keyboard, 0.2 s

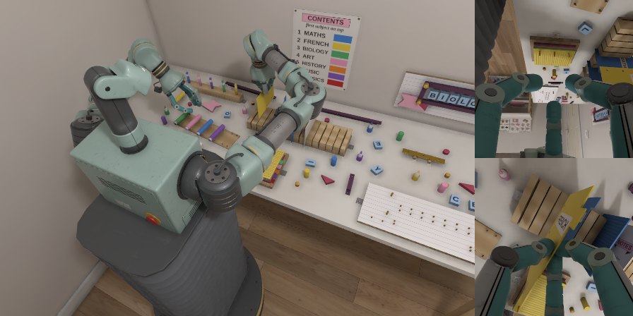R 30 778 984, 9 97 23, 89 2 -46, 0, tips 0 -8 147, 5 5 146, -7 5 145. L -235 724 859, 54 82 -21, -6 29 96, 29, tips 0 23 147, 19 -11 147, -20 -11 147. Base. Camera 996, -8 77 63, 99 10 0

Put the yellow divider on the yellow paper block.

R> a1 r1 s29 i3 j6
